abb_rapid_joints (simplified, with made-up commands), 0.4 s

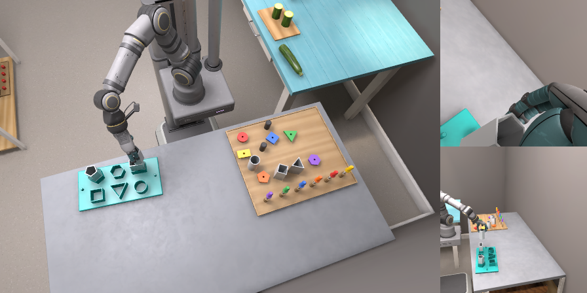R joints -50 -18 -97 106 15 49 -61, 356 -282 1033, 0 1 -100, 100 3 0, 35, tips 13 13 104, 20 61 106, 6 61 105. Torso joints 516. Base. Camera 821 -162 1988, -38 17 -91, 33 94 4
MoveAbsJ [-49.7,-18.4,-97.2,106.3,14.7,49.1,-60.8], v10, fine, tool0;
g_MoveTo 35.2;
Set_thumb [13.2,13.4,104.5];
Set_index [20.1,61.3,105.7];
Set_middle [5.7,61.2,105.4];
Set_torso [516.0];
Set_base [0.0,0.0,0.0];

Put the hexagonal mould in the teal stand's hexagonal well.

MoveAbsJ [-66.7,-33.1,-117.9,95.3,1.7,45.4,-56.8], v300, fine, tool0;
g_MoveTo 20.2;
Set_thumb [15.1,34.6,99.6];
Set_index [18.9,49.8,103.3];
Set_middle [5.2,50.6,102.3];
Set_base [0.0,0.1,0.0];
